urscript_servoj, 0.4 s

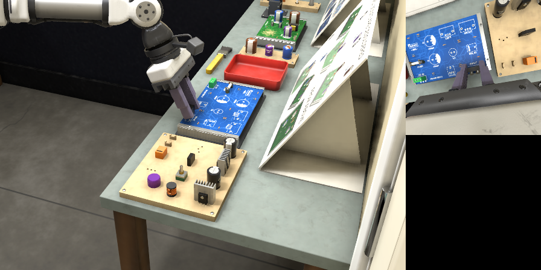R joints -70 88 97 99 79 63 35, 771 98 47, 20 -36 -91, -87 -49 0, 27. Torso joints 627. Base. Camera 217 -598 612, 53 62 -58, 77 -64 1
servoj([-1.2155, 1.5397, 1.6880, 1.7302, 1.3799, 1.0987, 0.6093])
rq_move(193)
set_torso([0.627])
set_base([0.000, 0.000, 0.0000])

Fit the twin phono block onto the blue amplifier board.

servoj([-1.2132, 1.5256, 1.7033, 1.7241, 1.3938, 1.0867, 0.6142])
rq_move(255)
